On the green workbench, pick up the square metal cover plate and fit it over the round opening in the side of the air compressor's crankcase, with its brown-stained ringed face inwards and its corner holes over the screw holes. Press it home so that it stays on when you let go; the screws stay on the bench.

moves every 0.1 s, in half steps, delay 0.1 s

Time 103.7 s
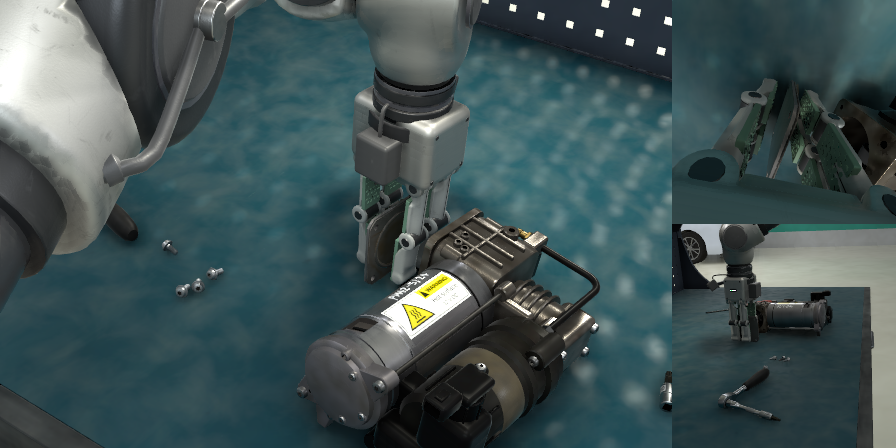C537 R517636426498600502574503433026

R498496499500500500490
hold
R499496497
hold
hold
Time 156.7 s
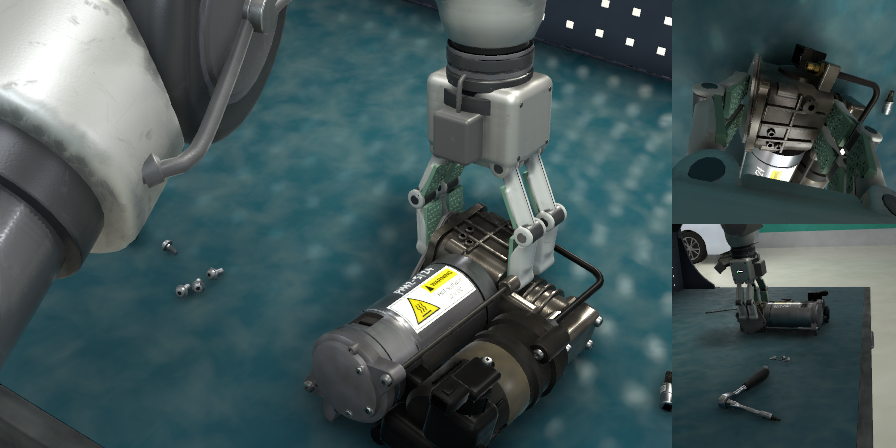C537 R534625413507599486574485434075

hold
hold
R499496497500500500500
hold
hold
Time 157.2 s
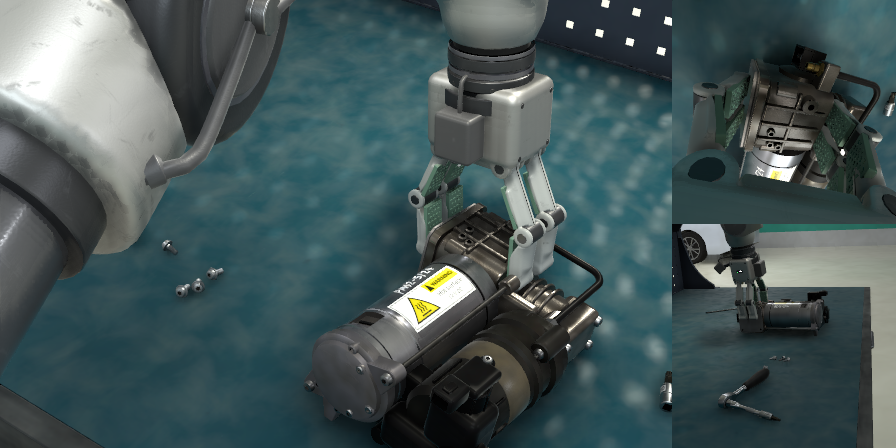C537 R534625413506599487574487434074

hold
R496500499497500497508
hold
R497496497499500497500
hold
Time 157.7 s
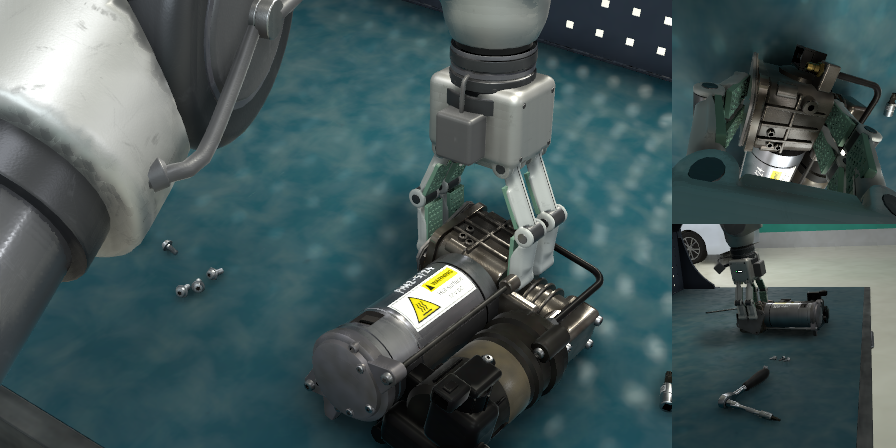C537 R534625413505599487574487434075

hold
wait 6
R496498494496498494500
R493498491493496491500
R488498491495494492500
R486498493497492497500
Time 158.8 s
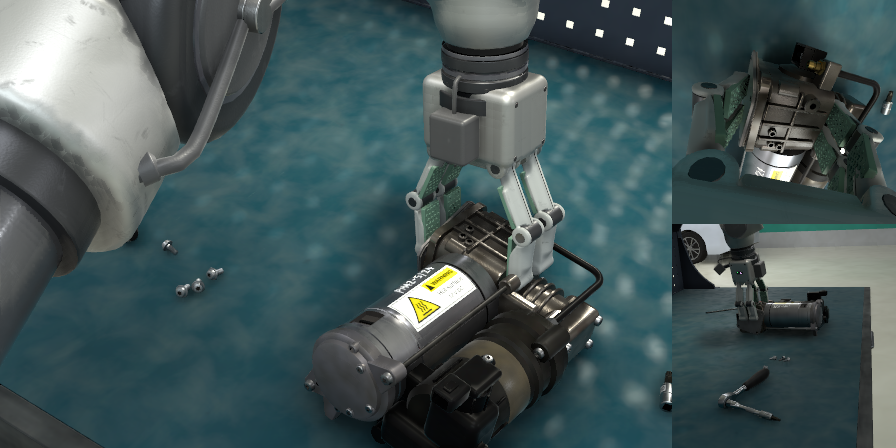C537 R533626413509598485574483435076

R481498493496490499500
R479498492496490499500
R475498493496490499500
R472498494496490499500
R470498493496490499500
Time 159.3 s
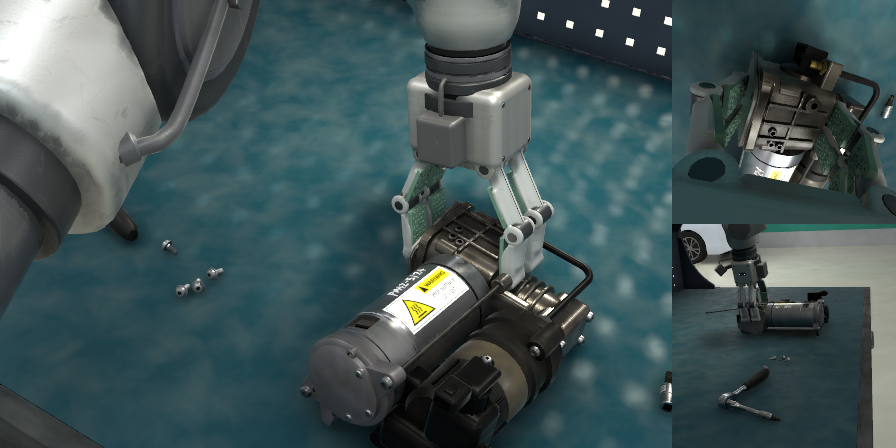C537 R531626413510598485579483441077

R471498492496490499500
R471498492496490499500
R475498493496492499500
R475498493496492499500
R477498494
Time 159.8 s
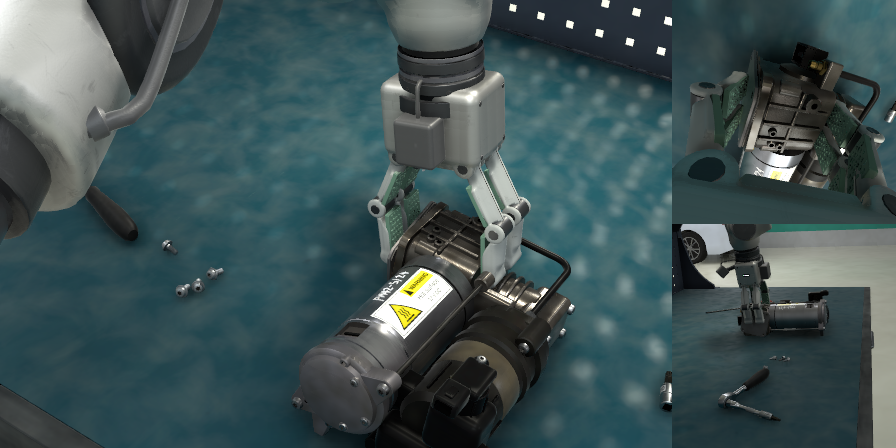C537 R526626413512598486584482448077

R479498492498496499500
hold
R488498493
hold
R491498495498500499500
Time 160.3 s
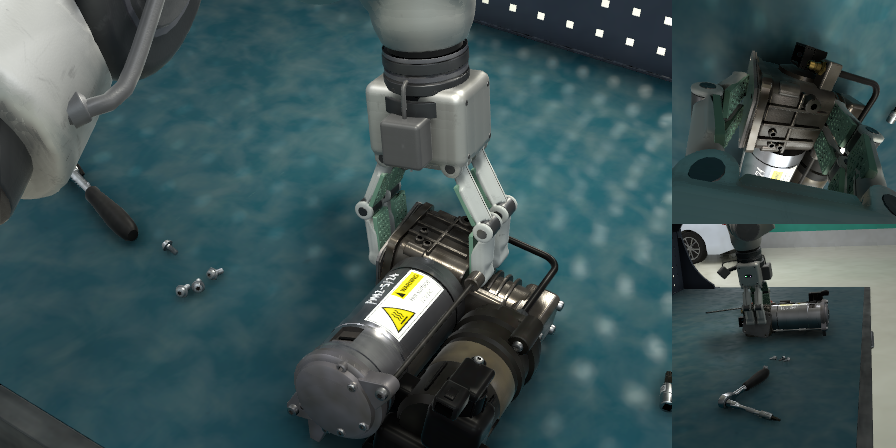C537 R524626412513598486585482451076

hold
hold
R495498496
R499498497
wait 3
R499498497498500499500
hold
hold
R499498497501500498510
R499498497503500497500
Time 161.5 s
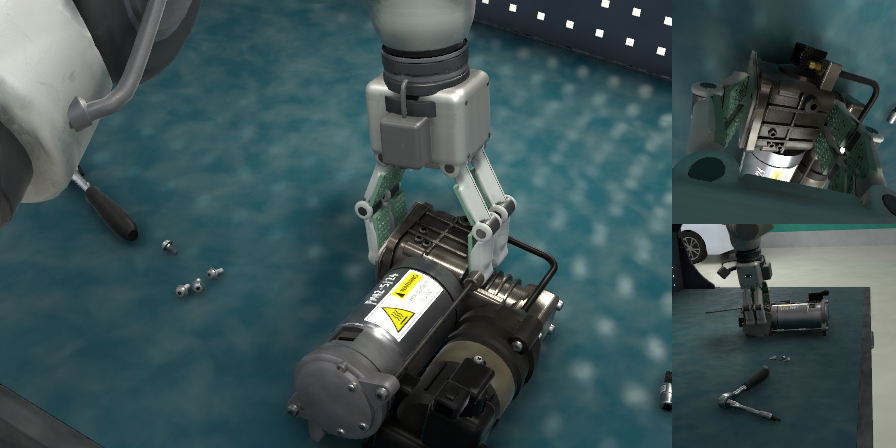C537 R524626412512598486585482451076

hold
hold
R499494497
R499494497501500498491
hold
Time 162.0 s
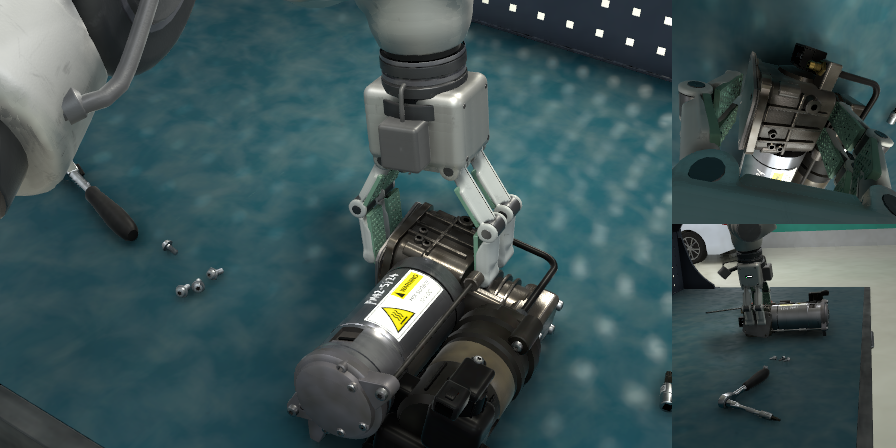C537 R524626412513598487585482450086

hold
hold
hold
hold
hold
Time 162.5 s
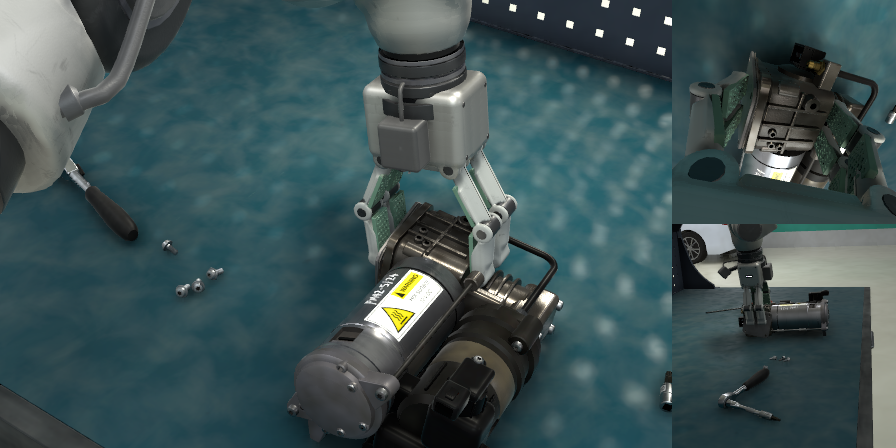C537 R524626412514598487585481451077

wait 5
R500496500497500503503
R501494503492500505500
R501494503492500505500
R501496503494502504500
hold
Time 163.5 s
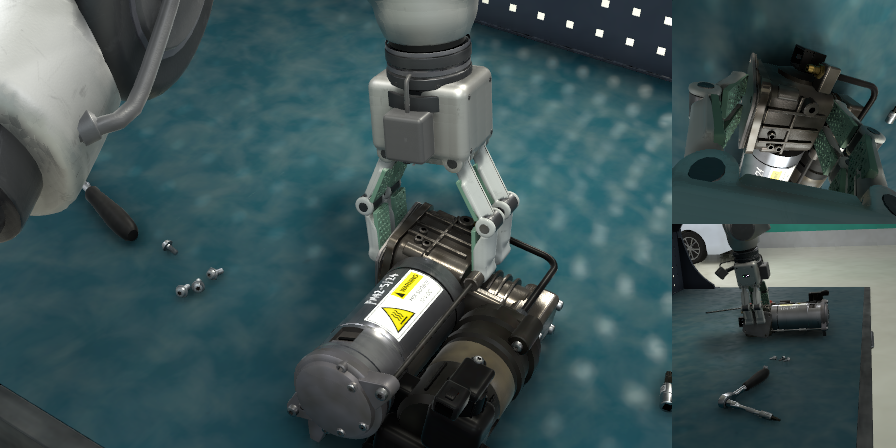C537 R524626413511598483585482451080

hold
hold
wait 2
R497496497503500497490
R497496497506500496500
R497494497508500495500
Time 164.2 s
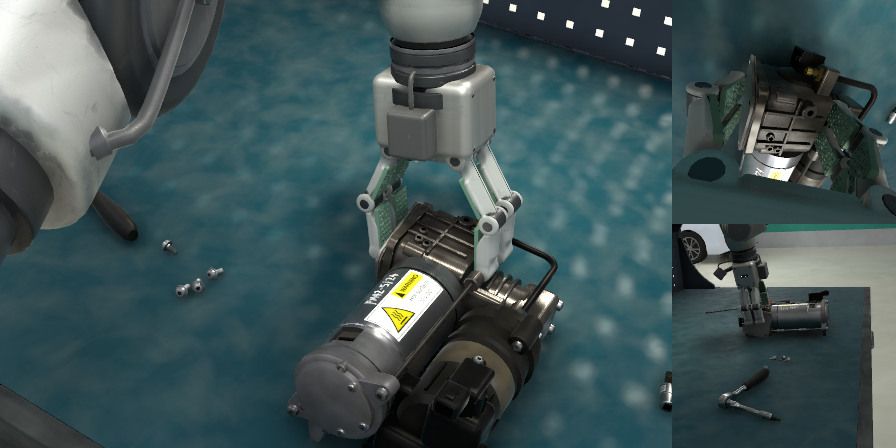C537 R525626413511598483585482451080

R498496495508500495500
R497494497508500495503
R498494495508502495500
hold
hold
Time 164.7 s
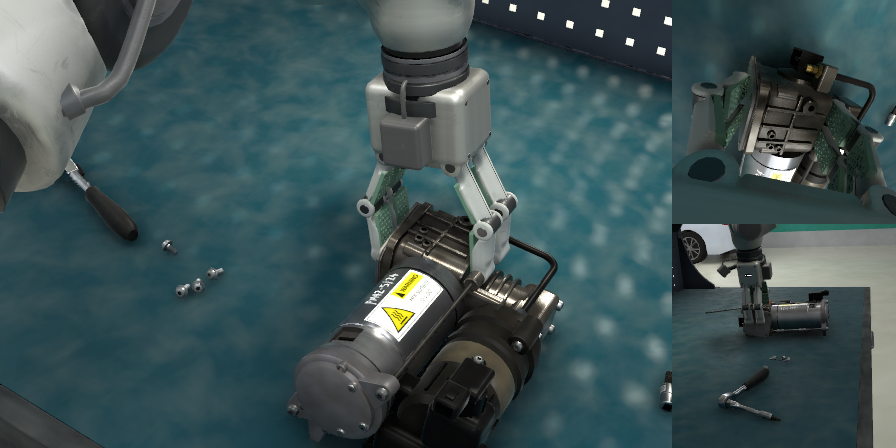C537 R524625413514599490585483450076

hold
R498496499
hold
hold
hold
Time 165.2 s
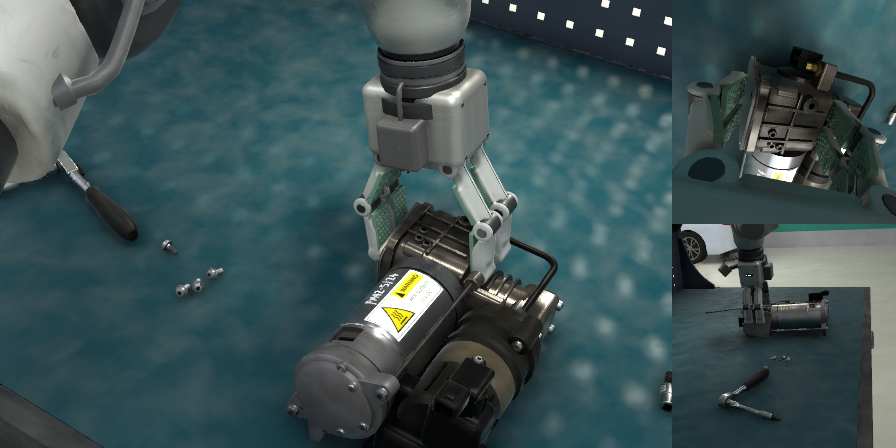C537 R524625413515598490584482449079

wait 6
R501496498495498502500
R500498500488498504500
R500500500487498506500
R500498500489498507500
R501496498
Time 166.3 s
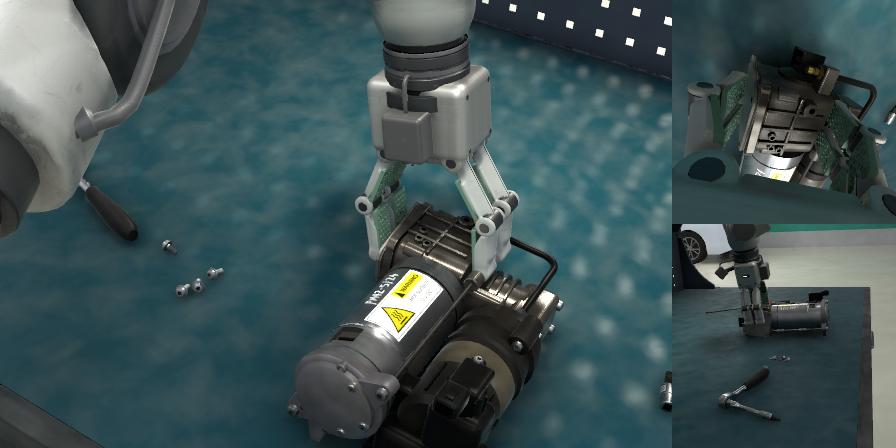C537 R524626413512598484585482451079

R499496497497500501500
hold
hold
R499496497503500497487
R497496497506500496500
R497494497508502495500
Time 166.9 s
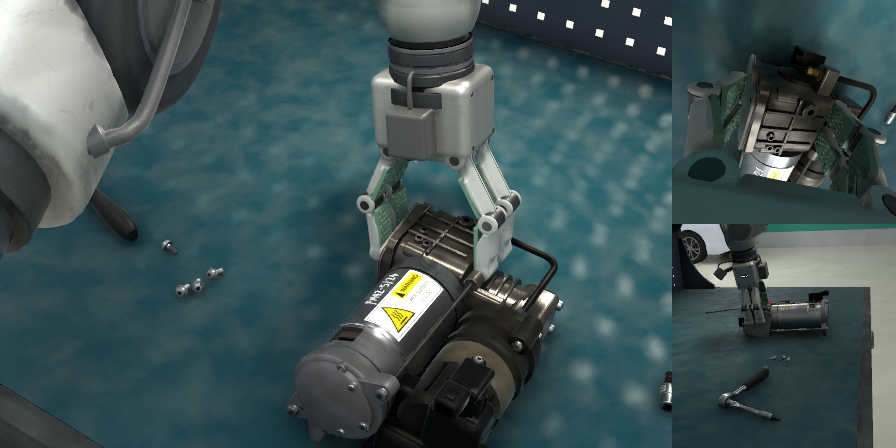C537 R525626413511598482586481452079

R498496495510502495500
R498496495508500495500
R498496495507500492503
hold
hold
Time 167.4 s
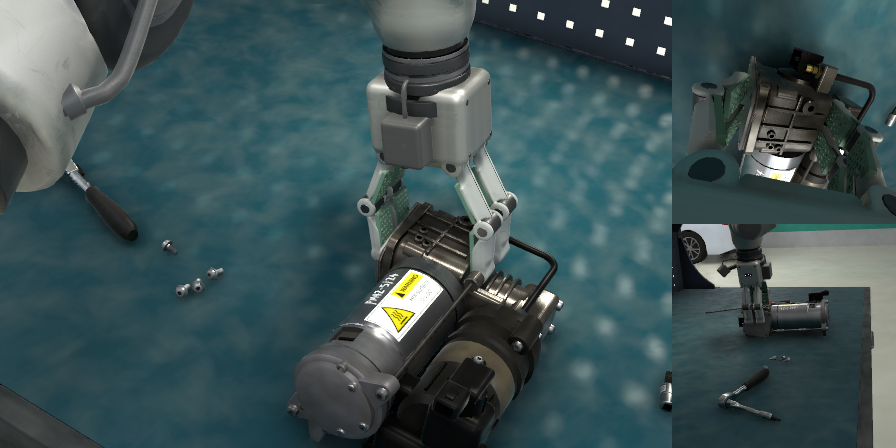C537 R524625413514599490585483450075

hold
hold
hold
hold
hold
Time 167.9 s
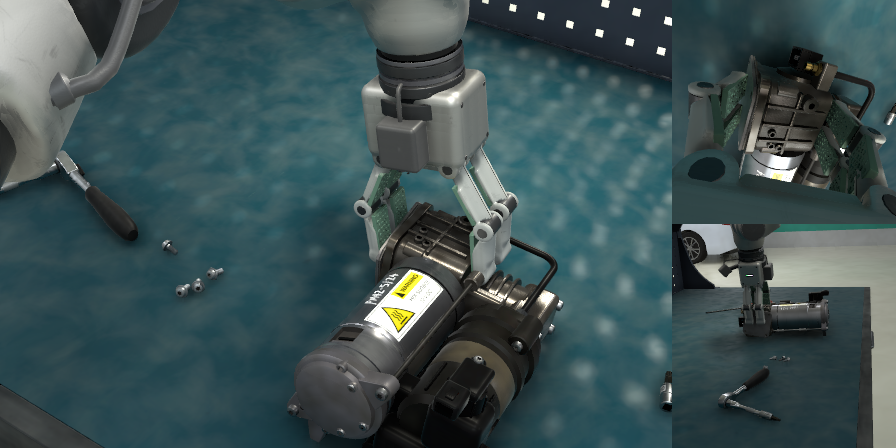C537 R524626413516598490584481450079

hold
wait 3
R500496500494500504500
R500496500489500507500
R500498500488500509500
R500498500491500507500
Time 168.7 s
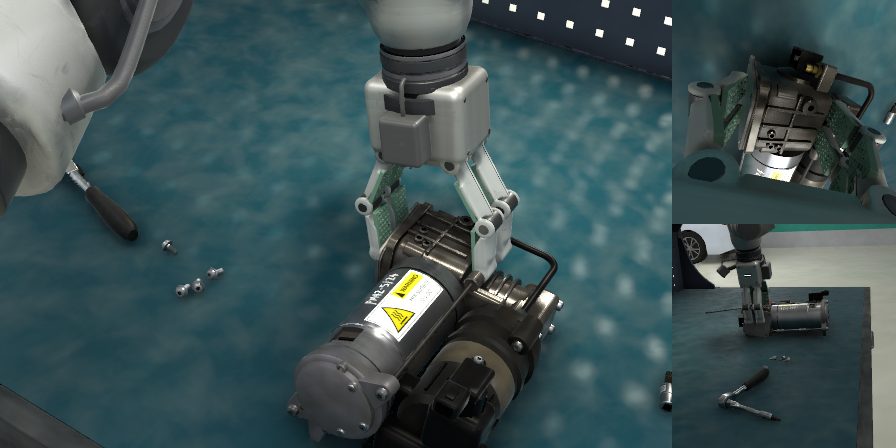C537 R524625413514598486585481450079

R500498500494500504500
hold
hold
hold
R499496497503500499490
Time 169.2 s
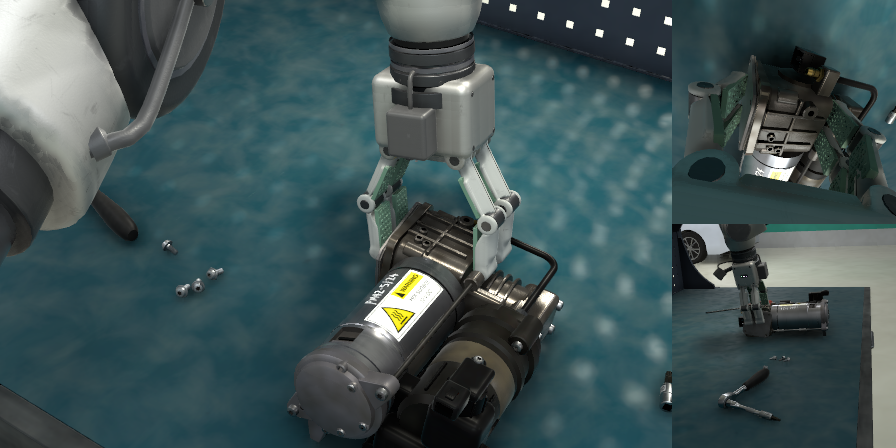C537 R525626414510598482585482451079

R498494495508500496500
R498494495508500495500
R498494495508500495510
R497496497508502495500
R498496495508502495504
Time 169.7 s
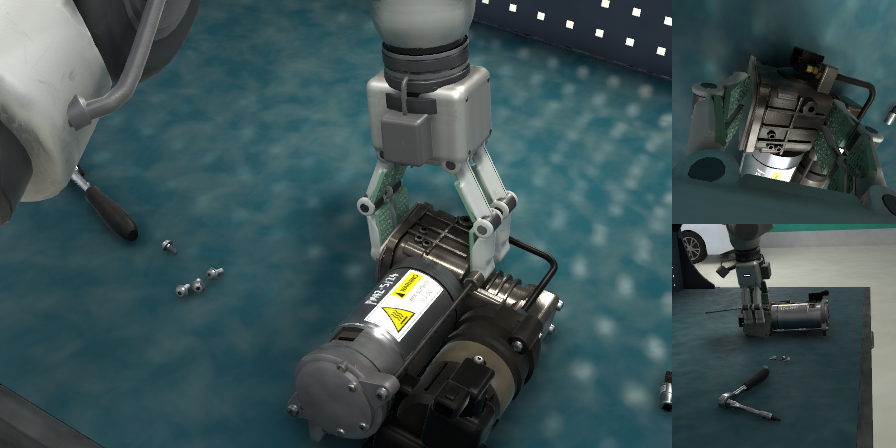C537 R524625413513598488585482450076

hold
hold
R498496499
hold
hold
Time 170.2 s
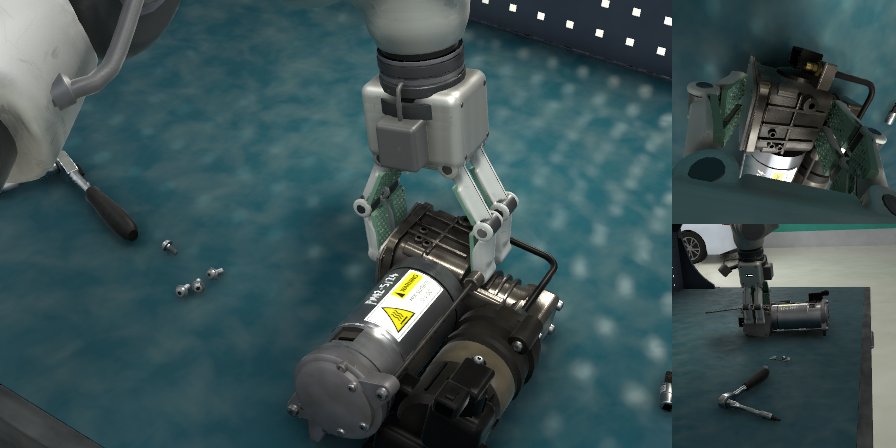C537 R524625413515598490584482449080

hold
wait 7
R500496500494498504500
R502496501489498507500
R502500501486498508500
R500498500489498507500
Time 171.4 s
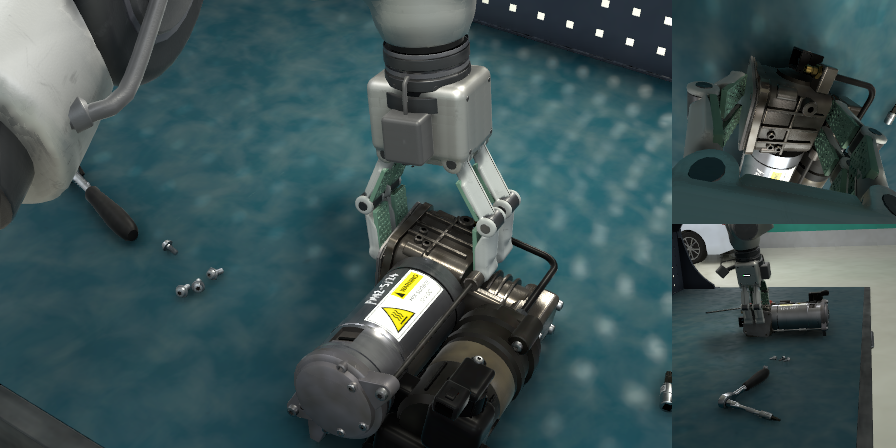C537 R525625413513598486585482451080

R499498497492500504500
hold
R499496497
hold
hold
R499496497505500498486
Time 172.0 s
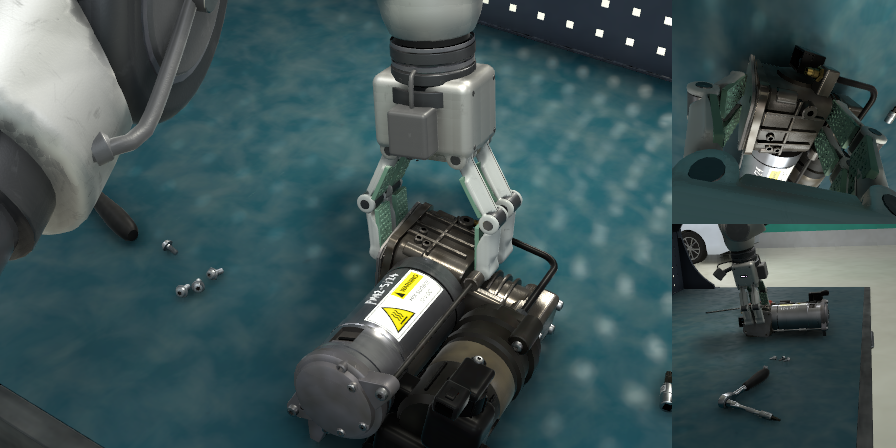C537 R525626414510598481586482452080

R497496497508500496500
R498494495510500495500
R498496495511502493510
R498498495511500493504
R496498492509500493500
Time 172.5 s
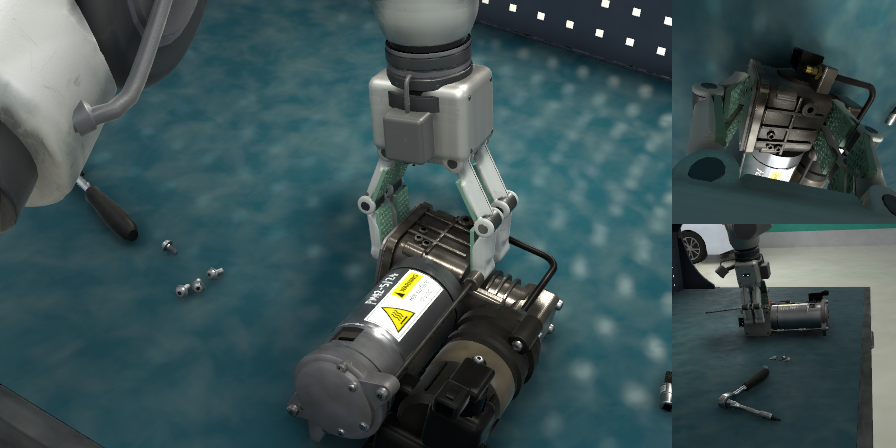C537 R524625413512598488585483450075

R496498492505502493500
hold
R500496500
hold
hold
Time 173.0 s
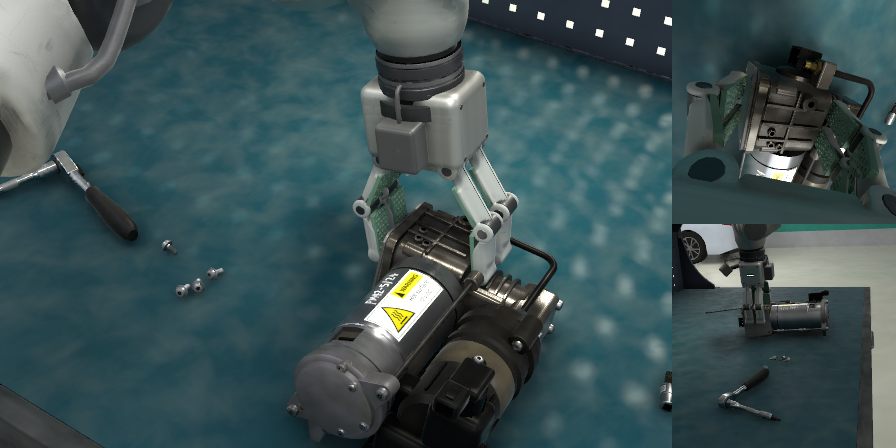C537 R524625413516598491584482449080

hold
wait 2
R499496497497500503489
R500496500492500505500
R500498500490498505500
R498498499490498505510
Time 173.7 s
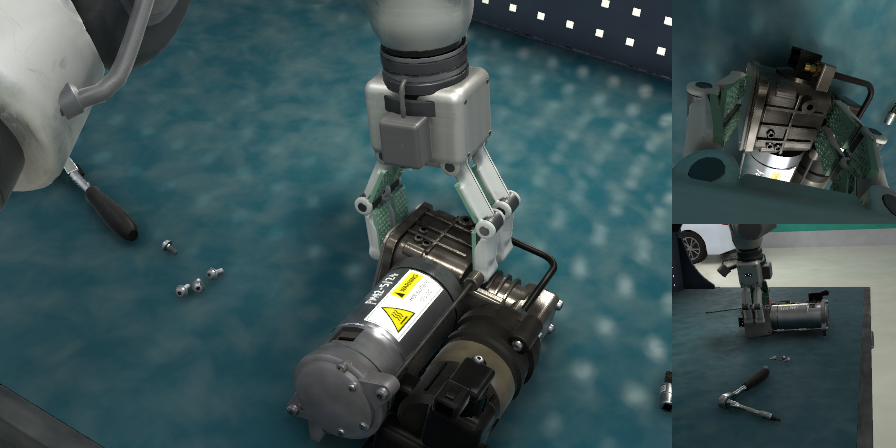C537 R525625413514598488585482450079

R501496498492500505504
R501498498490498503500
hold
R501498498496498499500
hold
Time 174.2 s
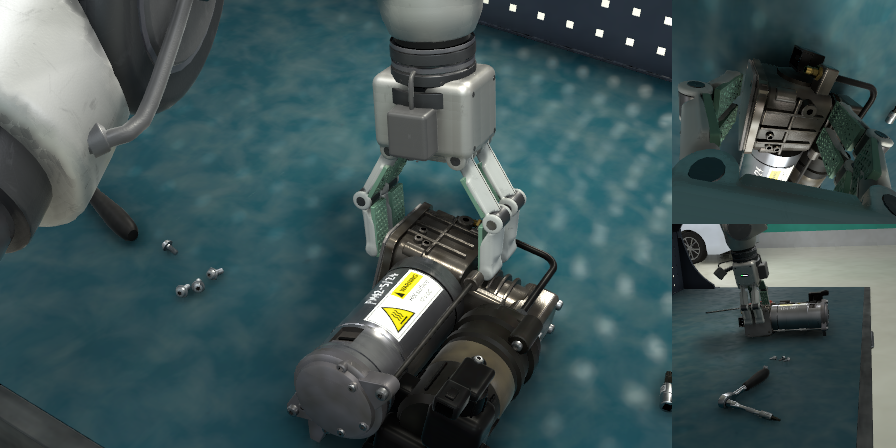C537 R525626413510598482586482451087

R499496497
hold
hold
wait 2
R499496497506500496500
R498496495511502493500
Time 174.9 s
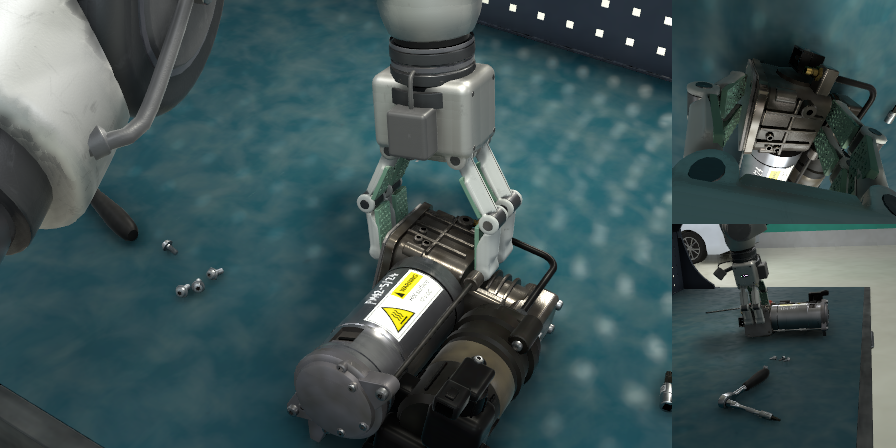C537 R525626413511598482586482452080

R496494494514502492500
R496496494511502493500
R497496497508500496500
hold
hold
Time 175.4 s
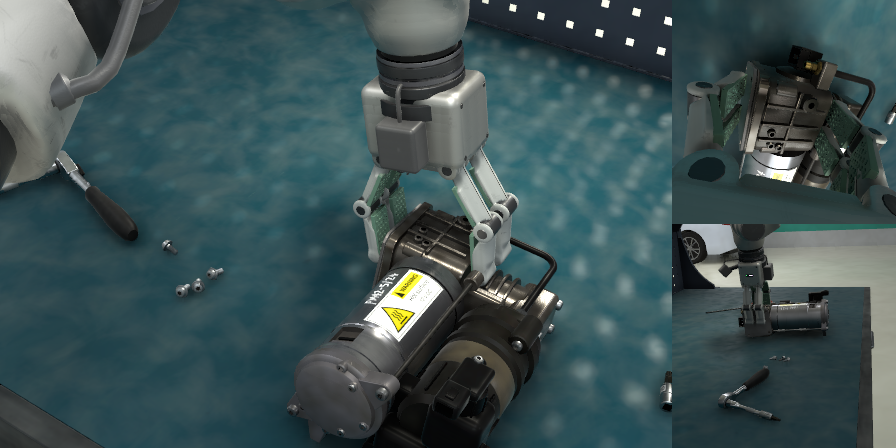C537 R524626413516598490584482449080

hold
R498496499497500501488
R500496500492500504500
R500496500492500505500
R500498500492500505510
R501498498490500505504
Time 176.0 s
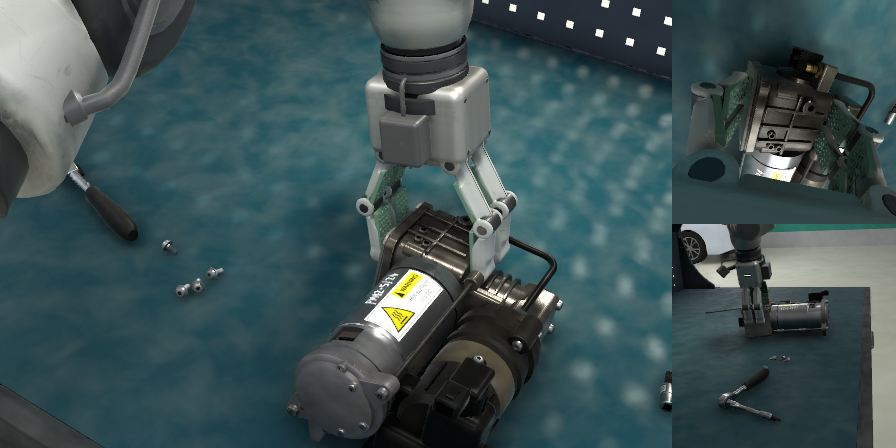C537 R524625413513598487585482450075

R503498499490500503500
R503500499493498502500
R501498498496498499500
hold
hold
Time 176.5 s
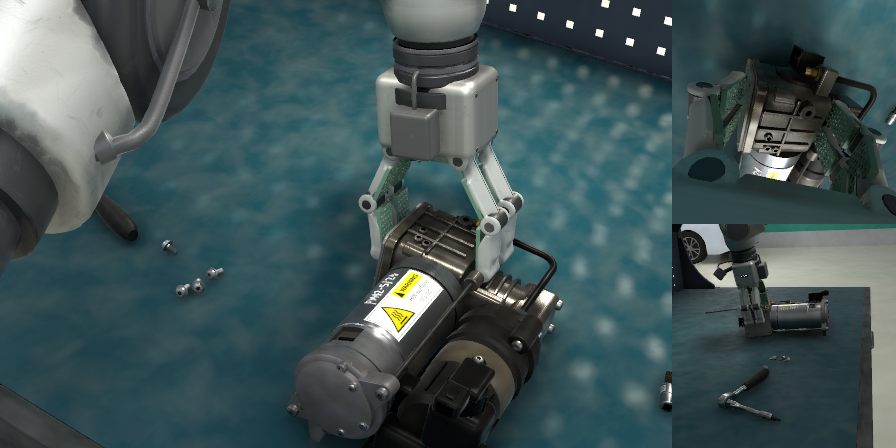C537 R525626413510598482586482452080

R498496499
hold
hold
hold
R498496495506502496500
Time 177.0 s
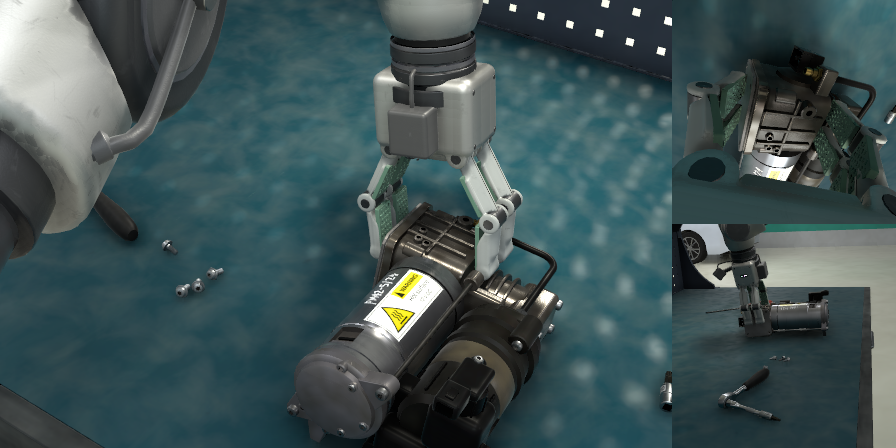C537 R525626414510598481586482452080

R496496494514502492500
R496496494515500493500
R496496494513500494500
hold
hold
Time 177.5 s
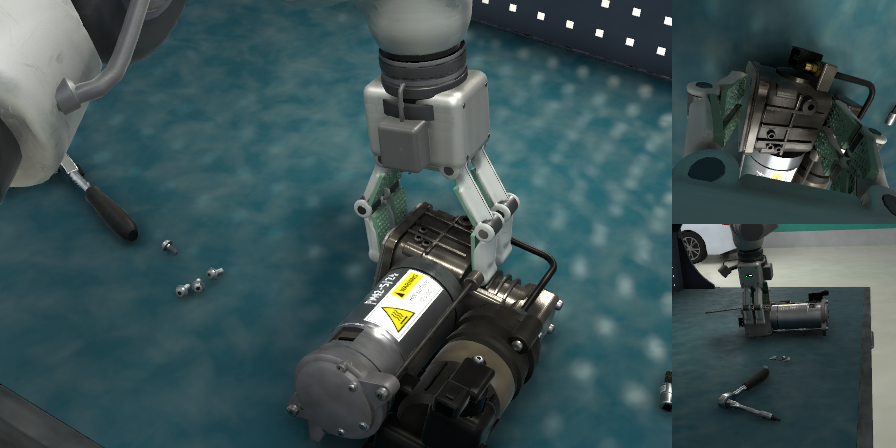C537 R524626413515598490584482449080

hold
R501496498497500501488
R500496500492500504500
R500496500492500505500
R498498499492498505510
R501498498490500503504
